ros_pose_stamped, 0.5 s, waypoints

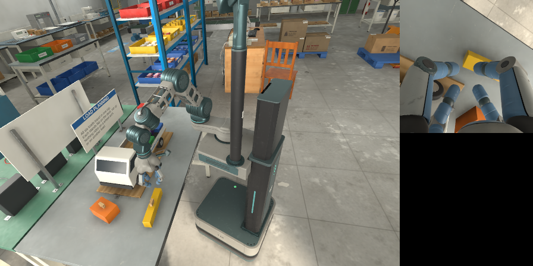R 224 450 112, 0 1 -100, -10 100 1, 39, tips 0 -29 157, 30 0 157, 0 29 157, -29 0 157. Base. Camera -352 821 848, 47 -64 -61, -84 -54 -8
pose: {position: {x: 0.2236, y: 0.4500, z: 0.1124}, orientation: {x: 0.049, y: -0.999, z: -0.005, w: 0.001}}
gripper: {position: 0.0389}
thumb: {thumb_x: 0.0000, thumb_y: -0.0290, thumb_z: 0.1575}
index: {index_x: 0.0295, index_y: 0.0000, index_z: 0.1574}
middle: {middle_x: 0.0000, middle_y: 0.0289, middle_z: 0.1570}
ring: {ring_x: -0.0294, ring_y: 0.0000, ring_z: 0.1574}
base: {forward: 0.0000, left: 0.0000, turn_left: 0.000}

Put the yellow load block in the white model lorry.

pose: {position: {x: 0.2233, y: 0.4509, z: 0.1125}, orientation: {x: 0.049, y: -0.999, z: -0.004, w: 0.002}}
gripper: {position: 0.0393}
thumb: {thumb_x: 0.0000, thumb_y: -0.0292, thumb_z: 0.1570}
index: {index_x: 0.0290, index_y: 0.0000, index_z: 0.1568}
middle: {middle_x: 0.0000, middle_y: 0.0295, middle_z: 0.1567}
ring: {ring_x: -0.0296, ring_y: 0.0000, ring_z: 0.1575}
base: {forward: 0.0911, left: 0.0113, turn_left: 0.255}
